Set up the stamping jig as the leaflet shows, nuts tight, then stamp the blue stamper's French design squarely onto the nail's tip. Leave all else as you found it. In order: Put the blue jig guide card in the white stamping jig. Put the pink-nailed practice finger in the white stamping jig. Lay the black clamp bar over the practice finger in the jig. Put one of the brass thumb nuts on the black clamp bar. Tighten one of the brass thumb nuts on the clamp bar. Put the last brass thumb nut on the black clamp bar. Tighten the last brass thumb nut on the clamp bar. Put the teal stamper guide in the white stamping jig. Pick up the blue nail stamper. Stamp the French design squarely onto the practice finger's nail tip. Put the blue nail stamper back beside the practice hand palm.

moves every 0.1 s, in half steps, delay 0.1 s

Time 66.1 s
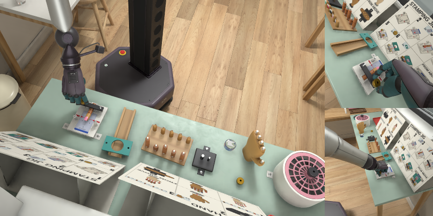C557 R441718399500600499517499401004t503533625i527558625m506545569r490542562l479541556e416596476

Rt512507497i494495497
Rt511508497i493494497
Rt511509497i493493497
Rt510510497
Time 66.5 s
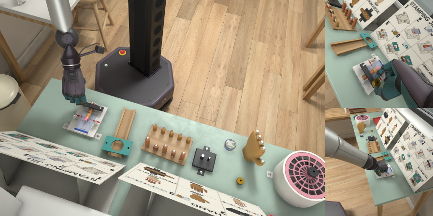C557 R441718398500600499517499401009t509529624i521562625m506545569r490542562l479541556e416596476

Rt509511497i497491498
Rt505501500i498501501
Rt503498499i498504500
Rt502496500i499505500
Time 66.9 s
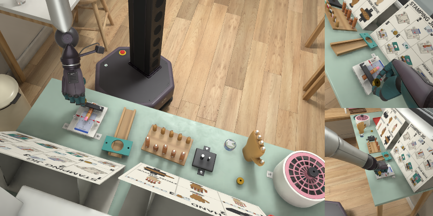C557 R441718399500600499517499401012t516528624i515564626m506545569r490542562l479541556e416596476

Rt498497499i502504499
R499500503t491500500i509501500
Rt485504500i514496500
Rt485507500i514493500
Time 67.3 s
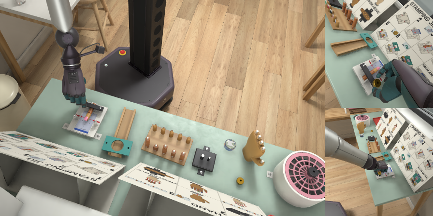C557 R442718399500600499517499401016t512525624i520568625m506545569r490542562l479541556e416596476

Rt492508500i508492500
Rt500509500i500491499
Rt507511499i495490497
Rt508511499i494490497
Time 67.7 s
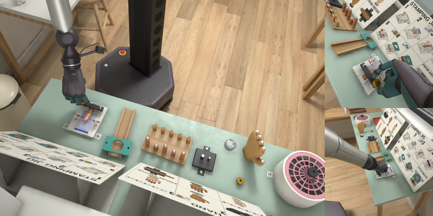C557 R441719399500600499516499401003t501533624i530558625m506545569r490542562l479541556e416597476

Rt509507499i495494498
Rt509506499i495495498
Rt510506499i494495498
Rt511507498i494495497
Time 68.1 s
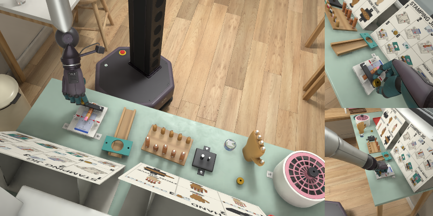C557 R441719399500600499517499401004t503533624i527558625m506545569r490542562l479541556e416597476

Rt511507497i494494497
Rt511508497i494494497
Rt511510497i495492497
Rt509511497i496492497
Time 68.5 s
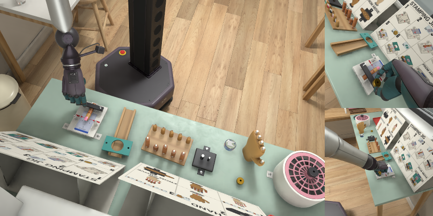C557 R441719399500600499517499401010t511529624i519562625m506545569r490542562l479541556e416597476

Rt508511497
Rt503499499i498503500
Rt502496499i499505500
Rt500496500i500505500
